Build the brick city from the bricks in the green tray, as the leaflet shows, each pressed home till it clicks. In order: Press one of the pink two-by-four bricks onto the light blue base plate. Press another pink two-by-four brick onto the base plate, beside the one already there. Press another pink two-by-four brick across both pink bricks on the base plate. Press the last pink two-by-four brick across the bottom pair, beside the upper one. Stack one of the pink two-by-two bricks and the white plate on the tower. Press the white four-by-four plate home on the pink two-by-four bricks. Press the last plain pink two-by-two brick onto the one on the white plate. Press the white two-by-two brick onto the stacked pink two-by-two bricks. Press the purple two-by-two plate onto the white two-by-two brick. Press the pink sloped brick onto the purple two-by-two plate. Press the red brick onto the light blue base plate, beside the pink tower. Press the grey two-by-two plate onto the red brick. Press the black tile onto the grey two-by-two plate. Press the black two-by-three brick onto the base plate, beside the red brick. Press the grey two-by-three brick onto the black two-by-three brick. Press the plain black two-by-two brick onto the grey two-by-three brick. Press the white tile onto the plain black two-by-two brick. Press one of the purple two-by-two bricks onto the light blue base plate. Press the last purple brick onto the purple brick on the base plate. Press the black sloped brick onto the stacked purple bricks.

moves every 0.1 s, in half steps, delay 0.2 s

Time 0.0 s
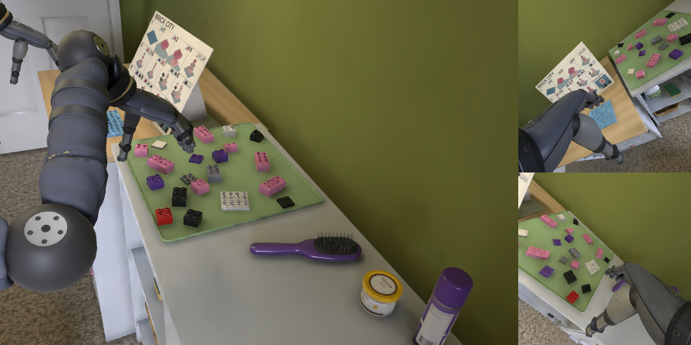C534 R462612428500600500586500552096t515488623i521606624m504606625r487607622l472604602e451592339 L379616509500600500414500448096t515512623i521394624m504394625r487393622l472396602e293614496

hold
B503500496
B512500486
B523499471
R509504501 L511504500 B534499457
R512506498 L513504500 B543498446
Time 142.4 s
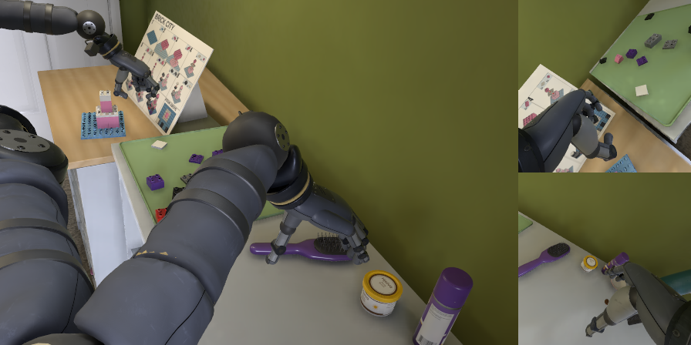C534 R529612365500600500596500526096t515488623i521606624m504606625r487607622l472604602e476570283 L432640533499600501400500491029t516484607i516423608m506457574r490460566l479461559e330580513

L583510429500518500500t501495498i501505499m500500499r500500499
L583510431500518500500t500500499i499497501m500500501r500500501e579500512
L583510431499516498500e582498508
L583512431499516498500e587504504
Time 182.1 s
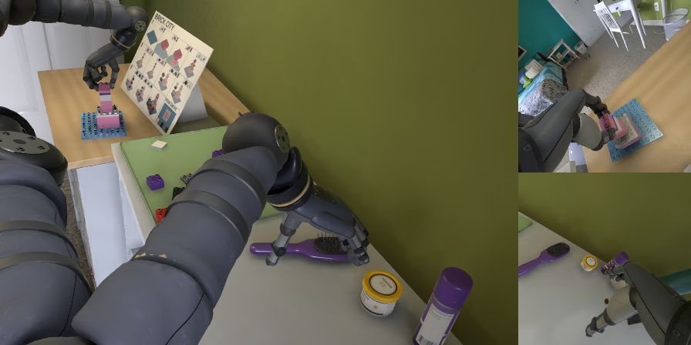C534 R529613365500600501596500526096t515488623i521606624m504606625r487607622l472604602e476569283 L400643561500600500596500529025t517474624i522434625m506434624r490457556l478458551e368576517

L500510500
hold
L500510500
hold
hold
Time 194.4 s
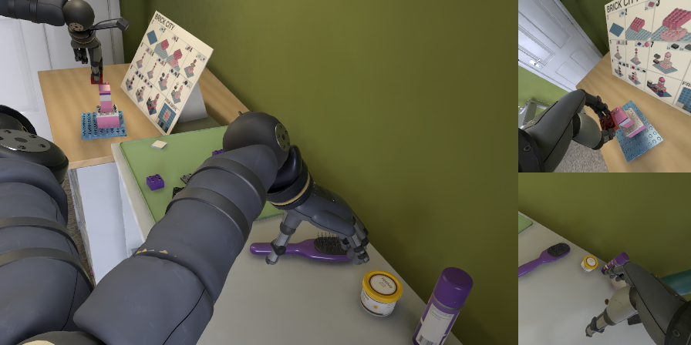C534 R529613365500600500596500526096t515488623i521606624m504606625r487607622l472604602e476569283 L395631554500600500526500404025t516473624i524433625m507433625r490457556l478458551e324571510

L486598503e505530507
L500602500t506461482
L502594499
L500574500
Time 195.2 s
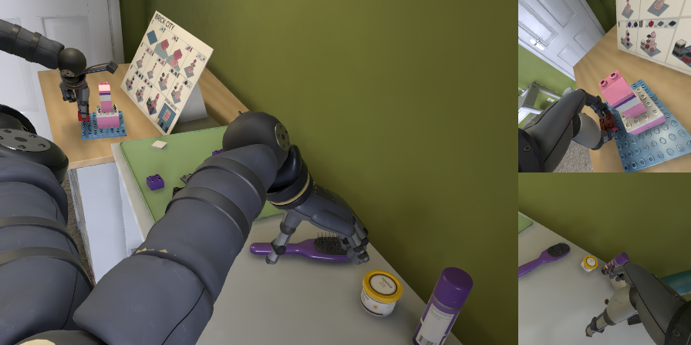C534 R529613365500600500596500526096t515488623i521606624m504606625r487607622l472604602e476569283 L384664555499600500537500407025t513473624i524433625m507432625r490457556l478458551e324581510

Lt507461482m498520491
L500500500
L504504499501498497500
L508508499
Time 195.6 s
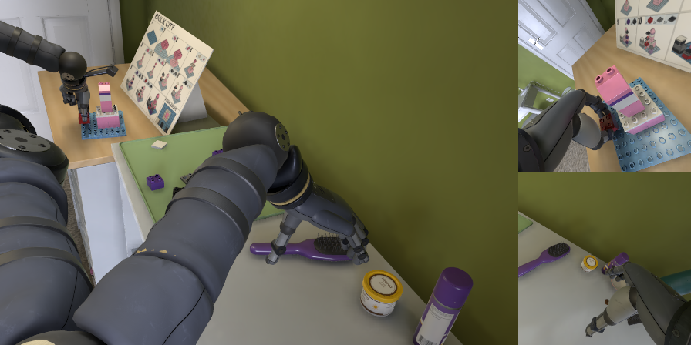C534 R529613365500600500596500526096t515488623i521606624m504606625r487607622l472604602e476569283 L384665555499600500537500407025t514473624i524433625m507432625r490457556l478458551e324581510

L506510500500498500500
L504508499
L500504500500496500500
L499500503500496500500
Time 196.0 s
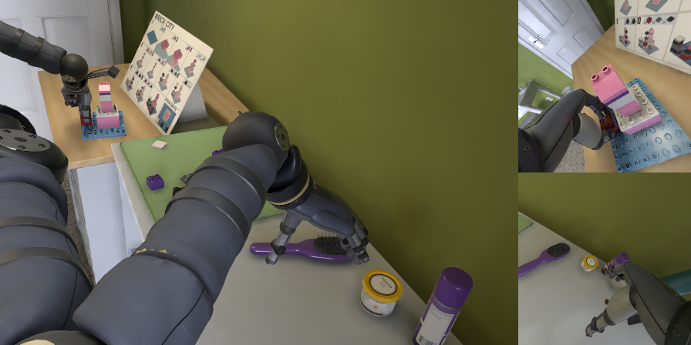C534 R529613365500600500596500526096t515488623i521606624m504606625r487607622l472604602e476569283 L386667555500600500538500407025t515473624i524433625m506432625r490457556l478458551e326582511

L499502503500500500500
L498502501500504500500
L497500497500506500500
L497502497500506500500
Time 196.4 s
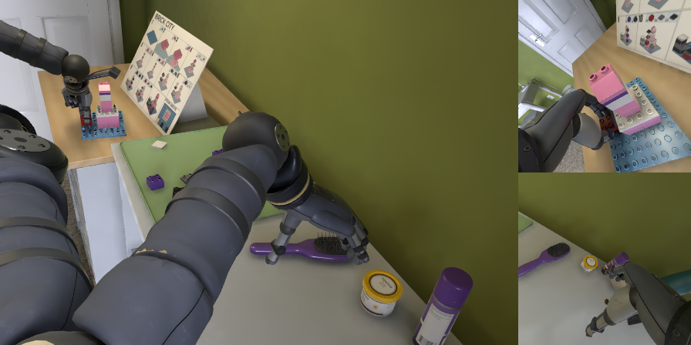C534 R529613365500600500596500526096t515488623i521606624m504606625r487607622l472604602e476569283 L386667555500600500539500408025t515473624i523433625m506432625r490457556l478458551e326582511

L501502497500500500500
L502502499500496500500
L503502501500496500500
L501502502
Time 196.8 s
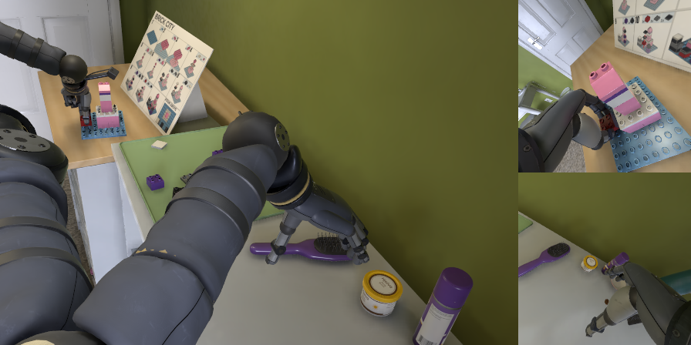C534 R529613365500600500596500526096t515488623i521606624m504606625r487607622l472604602e476569283 L385667555500600501537500407025t515473624i523433625m506432625r490457556l478458551e326582511

L501504502
L498508501
L498512501
L498518501
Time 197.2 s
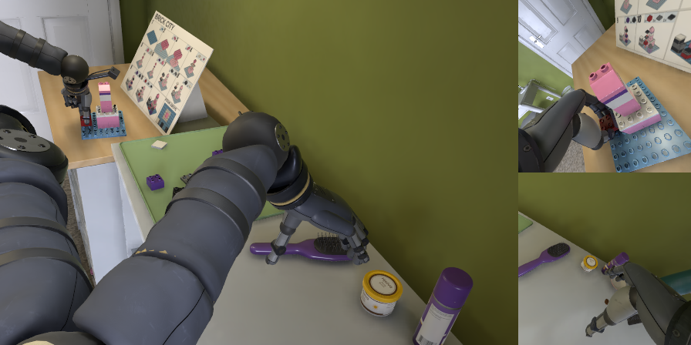C534 R529613365500600500596500526096t515488623i521606624m504606625r487607622l472604602e476569283 L386667555500600501538501408025t514473624i523433625m506432625r490457556l478458551e326582511

L500522500
L498526501
Lt506460481m500518493
hold
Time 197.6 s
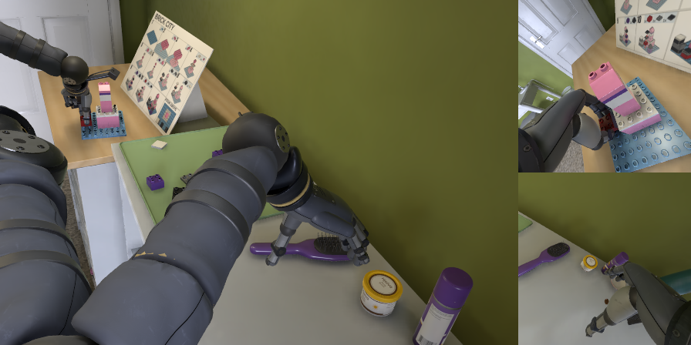C534 R529613365500600501596500526096t515488623i521606624m504606625r487607622l472604602e476569283 L386667555500600502538501408025t514473624i523434625m506433624r490457556l478458551e326582511

L499512498
L500508500
L500506500
hold
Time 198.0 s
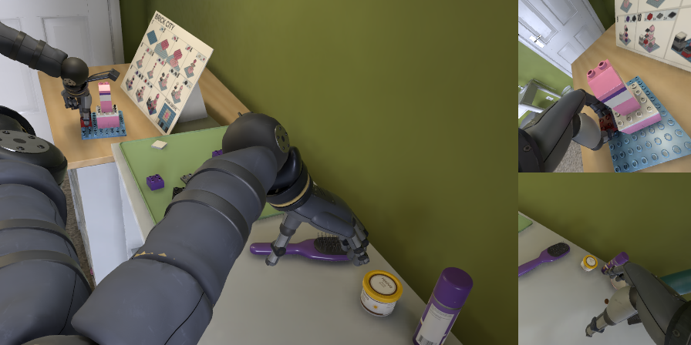C534 R529613365500600501596500526096t515488623i521606624m504606625r487607622l472604602e476569283 L385668555500600501539501408025t513473624i524434625m507432624r490457556l478458551e326583511

hold
L500504500
L500500500t505469488i498516495m499514494
Lt501489498i499505499m499505499
Lt500501500i500499500m500499500
Lt500502500i500498500m500498500
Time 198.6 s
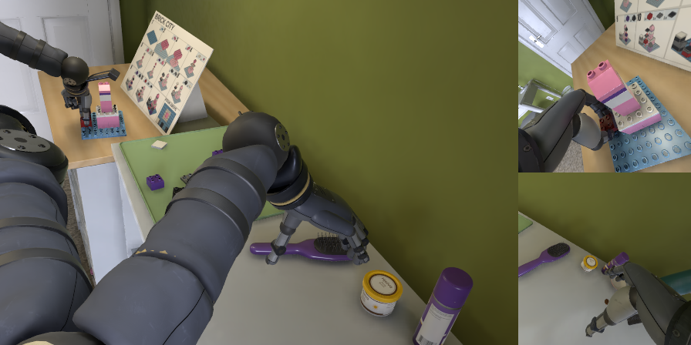C534 R529613365500600500596500526096t515488623i521606624m504606625r487607622l472604602e476569283 L385668555500600501539501408026t514474624i524433625m507432625r490457556l478458551e326583511

Lt500502500i500497500m500497500
Lt500503500i500496500m500496500
Lt501506500i500494500m500494500r500502504l500500503
Lt501504500i500497500m500497500r500501503l500501503
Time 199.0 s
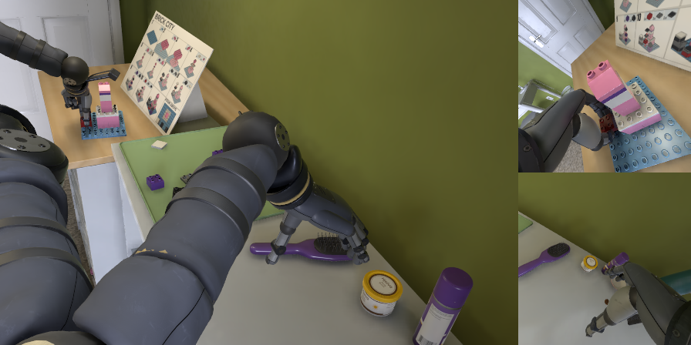C534 R529613365500600500596500526096t515488623i521606624m504606625r487607622l472604602e476569283 L385668555500600501538500408031t513476624i524431625m507429625r490457556l478458551e326583511

Lt501502500m499500500r500502507l501502506
Lt501500500l500501504
L500494500m500501500r500500504l500500503
L500474500r500500502l500500502
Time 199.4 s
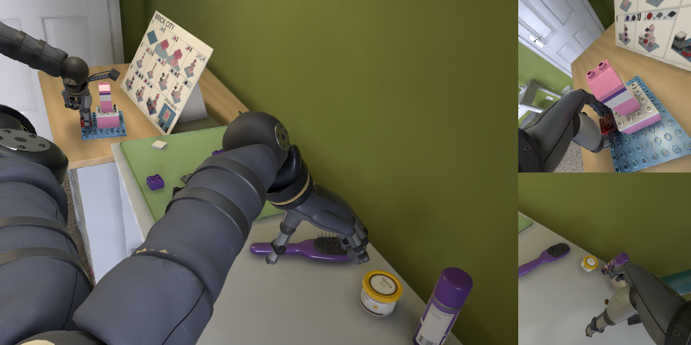C534 R529613365500600500596500526096t515488623i521606624m504606625r487607622l472604602e476569283 L385668555500600501538500408039t514480624i524427625m506426625r490459561l479460555e326583511

L500456500r500500502
L500454500
L500462500r500500502l500500501
L500474500
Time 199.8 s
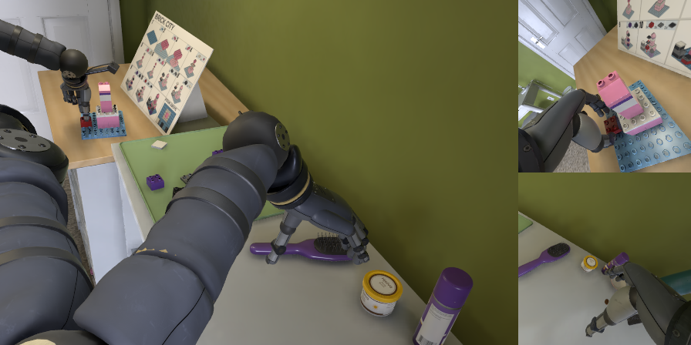C534 R529613365500600500596500526096t515488623i521606624m504606625r487607622l472604602e476569283 L385662555500600501539500408039t515480624i524427625m507426625r490459565l478460558e324582510

L500484500
Ll501501501
L500498500
hold
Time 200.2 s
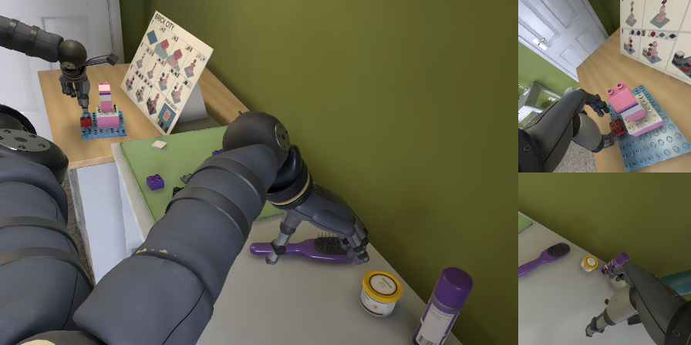C534 R529613365500600500596500526096t515488623i521606624m504606625r487607622l472604602e476569283 L386657555500600501539500408039t515480624i524427625m507426625r490459566l478460559e322581509

hold
Li500498500m500501500
Lt500507502i498490502m499509496
Lt500519502i496479502m498525479
Lt500527499i495473499m499527462
Lt500525497i494478496m502519458
Li495488497m502506472
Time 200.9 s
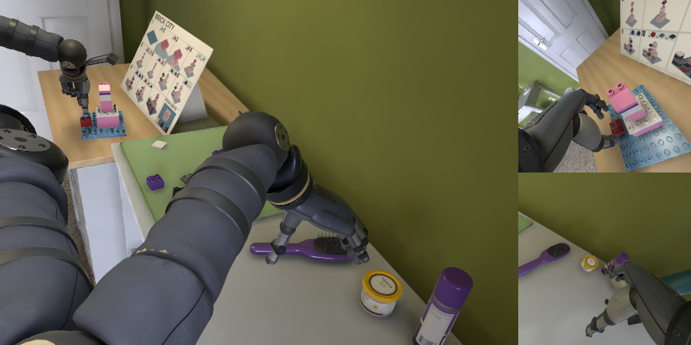C534 R529613365500600500596500526096t515488623i521606624m504606625r487607622l472604602e476569283 L385657555500600501539500408046t515488626i522416628m504438619r490459566l479461560e322581509

Lm500501488
Lm500500495
hold
L500486500t500487501i499507501
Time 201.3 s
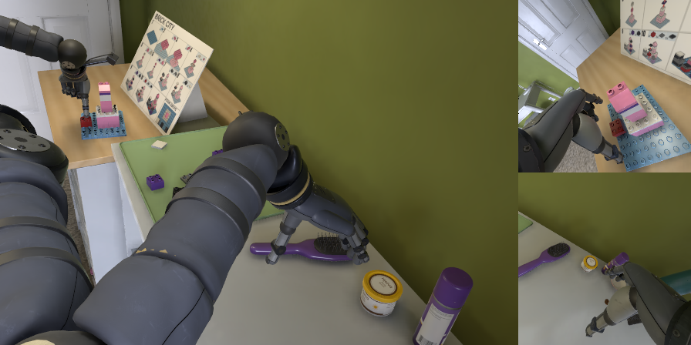C534 R529613365500600500596500526096t515488623i521606624m504606625r487607622l472604602e476569283 L385657555500600501539500408072t515512623i516395624m506456577r490459566l479461560e322581509

L500464500t500484501i499512501
L501438497t501485499i500512501
L504414494t500490493
L523416477498498501500t501488486i500508490
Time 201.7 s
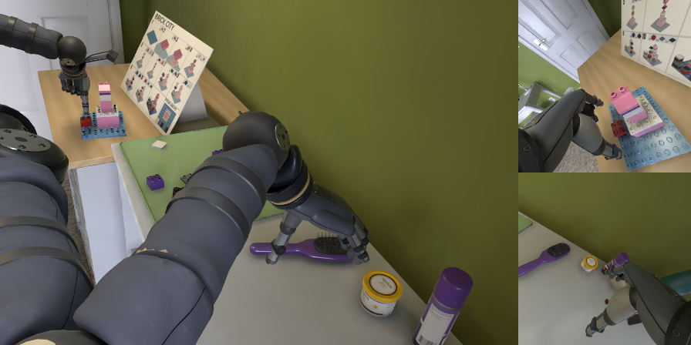C534 R529613365500600500596500526096t515488623i521606624m504606625r487607622l472604602e476569283 L386652555500600501538500408053t515499624i515406627m506456575r490459566l479461560e320580509

L552442451498496501500t500490485i500510486
L575470432500494500500t501493490i501510483e561476527
L581492425500492500500t500495494i501507489
L581502425498492501500t500494498i500504502m500500499r500500499l500500499
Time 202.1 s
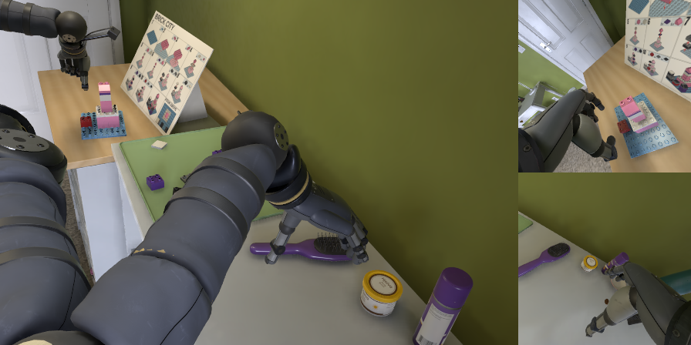C534 R529612365500600500596500526096t515488623i521606624m504606625r487607622l472604602e476569283 L391637550501600500540500408035t516486612i515417618m506456575r490459566l479461560e322577509

L581508424498492501500t500498499i500501499r500501500l500499500
L581512424500492500500i500501498l500499500
L582512423500494500500l500500501e610496515
L582510423498494501500m500500501e613494507
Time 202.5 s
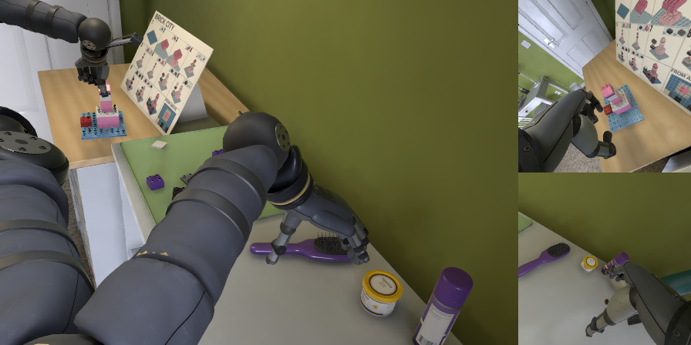C534 R529613365500600500596500526096t515488623i521606624m504606625r487607622l472604602e476570283 L408637533500600500545500411026t516480607i516424612m506456574r490460566l479461559e341574516

Re500502500 L582510423498492501500e616480498
L581512424498492501500e619472486
L581510425499492498500e615472477
L581508425499492498500l500500499e615470466
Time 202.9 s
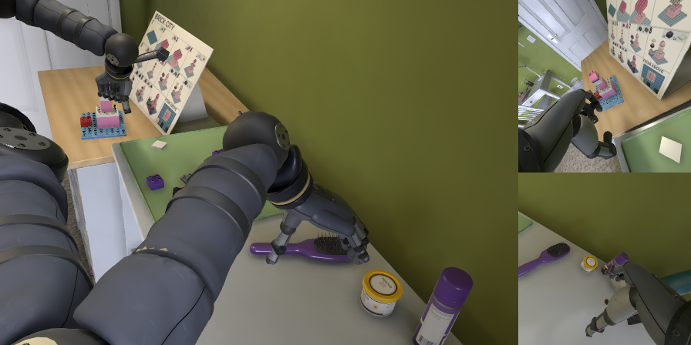C534 R529613365500600500596500526096t515488623i521606624m504606625r487607622l472604602e476569283 L426639517500600500550500414026t516481607i516424607m506456574r490460566l479461560e365572517

L581510424500494500500e613482459
L581510424500494500500e606490453
L581510424498492501500e605492442
L581512425498492501500e597500439
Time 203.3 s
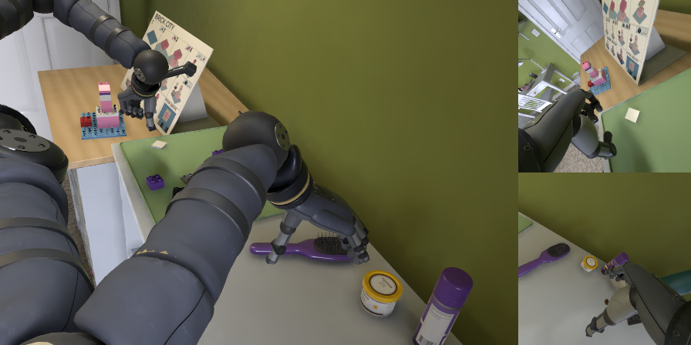C534 R529613365500600500596500526096t515488623i521606624m504606625r487607622l472604602e476570283 L446642498500600501555501417026t516481607i516424607m506456575r490460566l479461559e396566507

L581516425499494498500
L574526430499494498500
L565536438499494498500
L547542455
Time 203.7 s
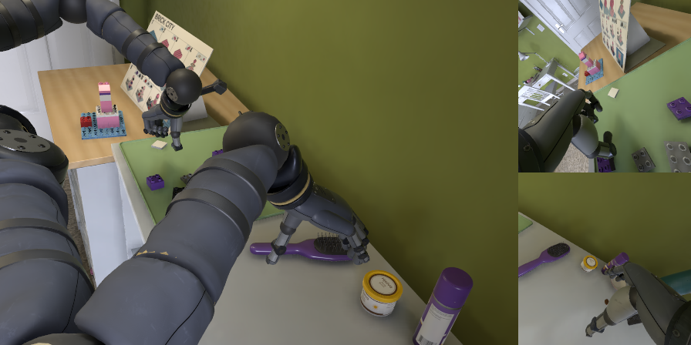C534 R529613365500600500596500526096t515488623i521606624m504606625r487607622l472604602e476570283 L461645483500600500560501420026t516481607i516424607m506456575r490460566l479461559e412567497

L527544475500498500500e525548476
L509534490e510544492
L501518497499500498500
hold
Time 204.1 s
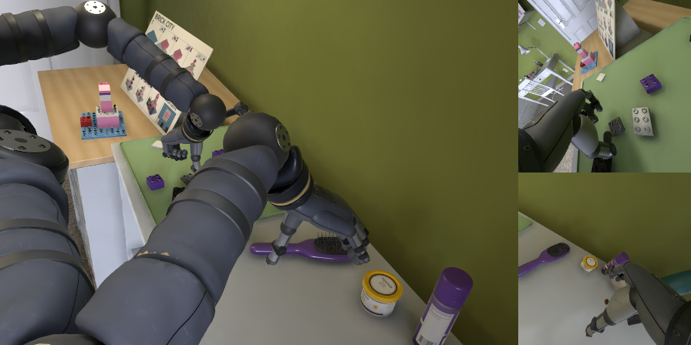C534 R530613365500600500596500526096t515488623i521606624m504606625r487607622l472604602e476569283 L472653473499600500562501422026t516481607i516424607m506456575r490460566l479461559e423577487

hold
hold
L501512502
L503524501e498528501
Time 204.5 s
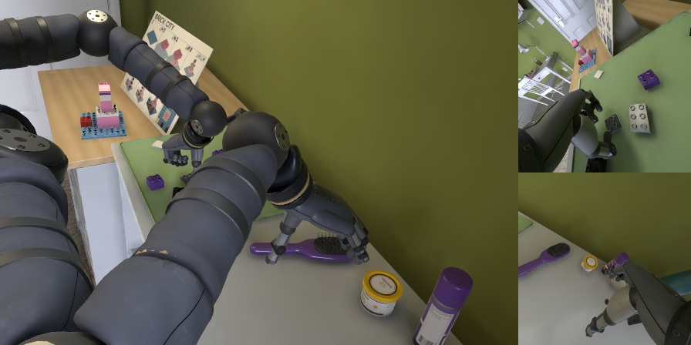C534 R529613365500600500596500526096t515488623i521606624m504606625r487607622l472604602e476569283 L472655473500600500562500422026t516481607i516424607m506456575r490460566l479461559e423580487

L503528501e498536501
L500526500e496528501
L500520500e501518497
L500516500
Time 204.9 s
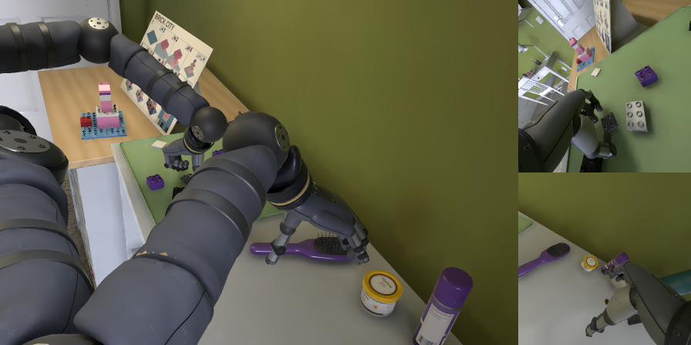C534 R529613365500600500596500526096t515488623i521606624m504606625r487607622l472604602e476570283 L473660473500600500562500422026t516481607i516424607m506456575r490460566l479461559e423586487

L500510500
L498506501
L498504501
Lt501495500i501504501
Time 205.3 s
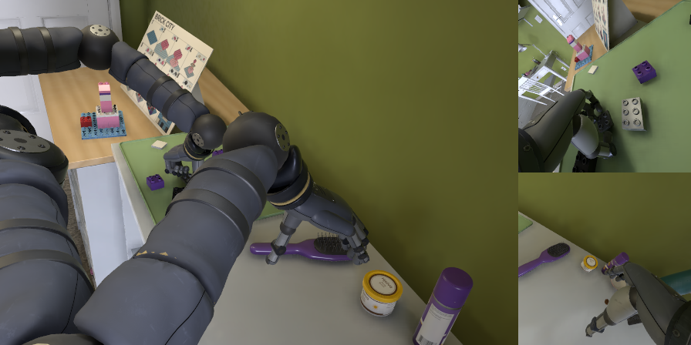C534 R529613365500600500596500526096t515488623i521606624m504606625r487607622l472604602e476570283 L473663473500600500562500422026t516481607i516424607m506456575r490460566l479461559e423587487

hold
Li501504501
Li500505501
hold
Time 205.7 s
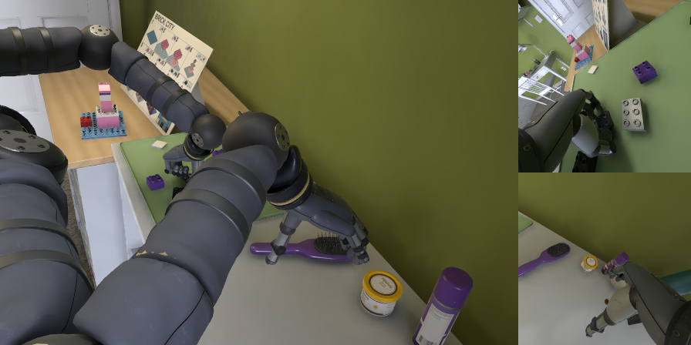C534 R529613365500600500596500526096t515488623i521606624m504606625r487607622l472604602e476570283 L473663473500600500562500422020t517477607i517428607m506456575r490460566l479461559e423588487

Lt499503500i500505500
Lt499504500i500505500
hold
Li501504501
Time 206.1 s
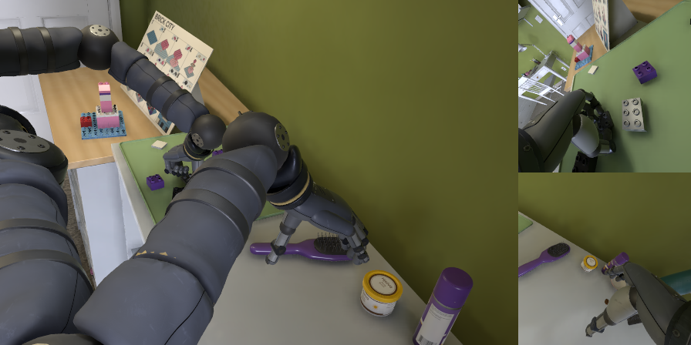C534 R529613365500600500596500526096t515488623i521606624m504606625r487607622l472604602e476570283 L473663473500600500562500422019t517478606i517432607m506456575r490460566l479461559e423588487

Lt501500500i500500501
Lt500497500i500501500m500500499r500499499
Lt500494499i500503499m500500497r500500497l500500497
Lt500494499i500504498l501500497
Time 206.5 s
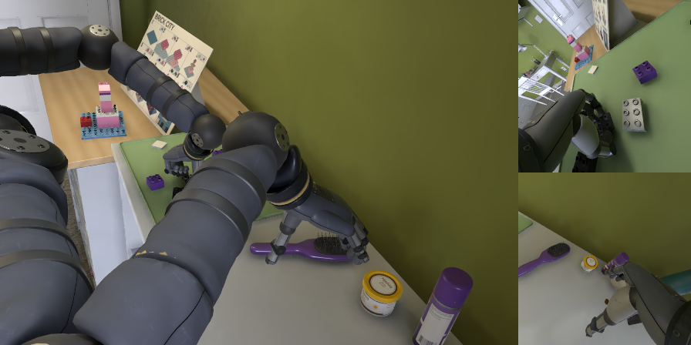C534 R529613365500600500596500526096t515488623i521606624m504606625r487607622l472604602e476570283 L473663473500600500562500422020t516480606i518435607m506456575r490460566l479461559e423588487

Lt501495499i501506498m500500497r500500497
L499500498m500500497r500500497l501499498
L498494501t500496498m500500497l501499498
L500488500m500500497r500500497l500500498
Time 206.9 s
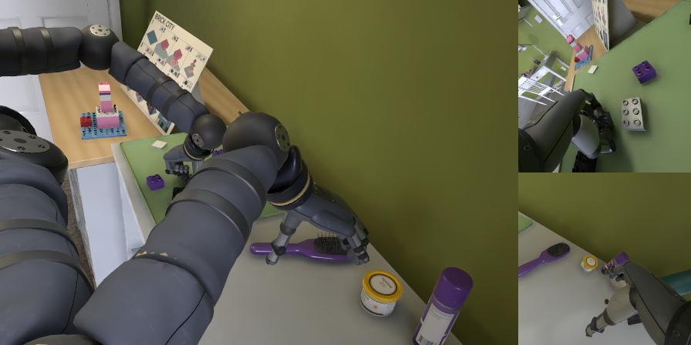C534 R529613365500600500596500526096t515488623i521606624m504606625r487607622l472604602e476570283 L473663473500600500562500422016t517476607i517434608m506456571r491460562l479461556e423587487

L500482500m500500497r500500497l500500498
L499484498
Lm500500497r499499497l500499498
hold
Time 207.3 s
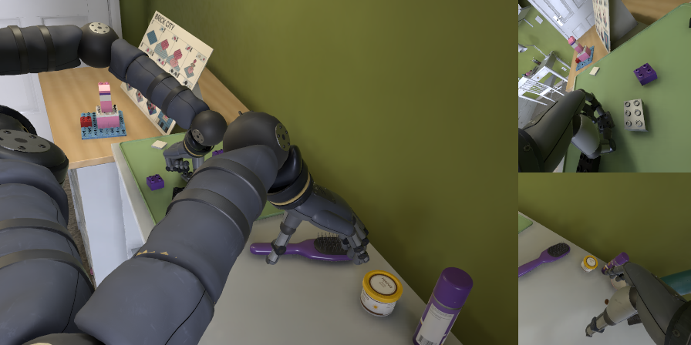C534 R529613365500600500596500526096t515488623i521606624m504606625r487607622l472604602e476570283 L473660473500600500562500422016t518476607i517434608m506456567r491460560l479460554e423586487

L501500502m500500497l500499498
hold
Lt498497498m500499498r500499499l500499499
L498496501
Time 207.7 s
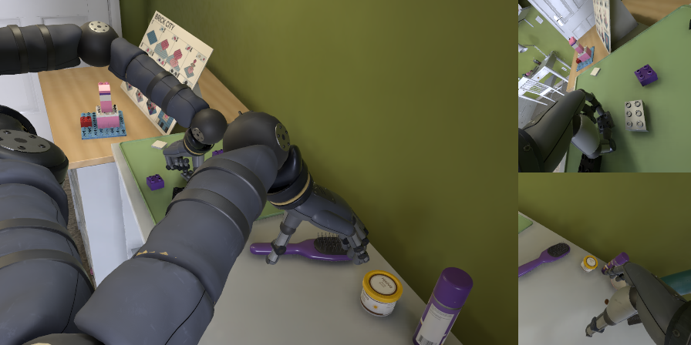C534 R529613365500600500596500526096t515488623i521606624m504606625r487607622l472604602e476570283 L473660473500600500562500422016t518476607i517434608m506456564r490459557l478459552e423586487

L495480504500502500500
L489460510r500498499
L468452529500504500500
L446456550502506499500
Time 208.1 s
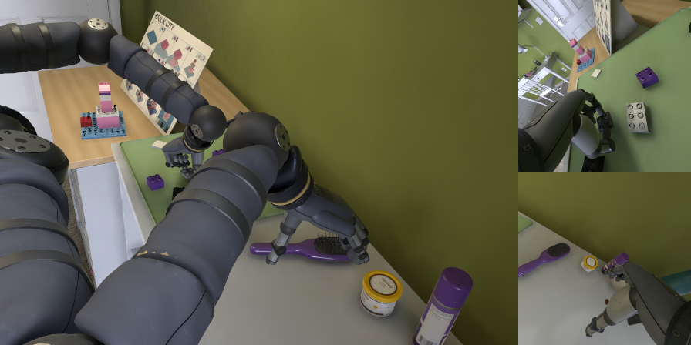C534 R529613365500600500596500526096t515488623i521606624m504606625r487607622l472604602e476570283 L472657473500600500562500421016t517476607i517434608m506455563r490459556l478458551e422585488

L430468564501508497500e431456562
L424478571501508497500e423446558
L420486572500508500500e421450550
L420490572500508500500
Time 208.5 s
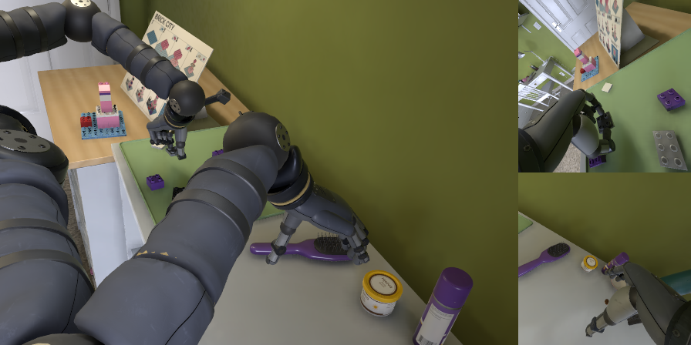C534 R529613365500600500596500526096t515488623i521606624m504606625r487607622l472604602e476570283 L460648485502600501558500418016t516476607i517434608m506455563r490457556l478458551e411577499

L422492571502508499500
L421494574502508499500
L421494574502510499500e401484532
L422494571502510499500e398486525
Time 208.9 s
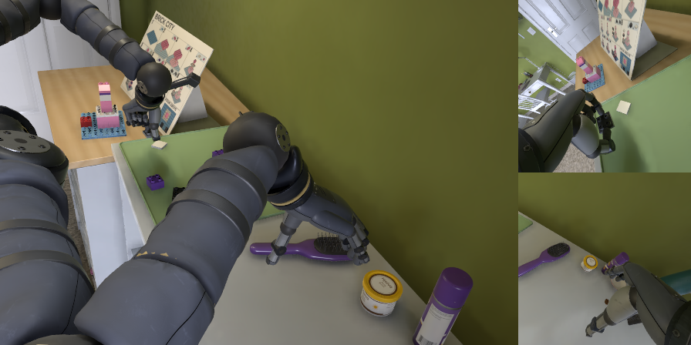C534 R529613365500600501596500526096t515488623i521606624m504606625r487607622l472604602e476570283 L443646500503600502552500415016t516476607i517434608m506455563r490457556l478458551e392569510

L422492571502508499500e391500521
L420492572502508499500
L420492572502508499500
L422494571502508499500
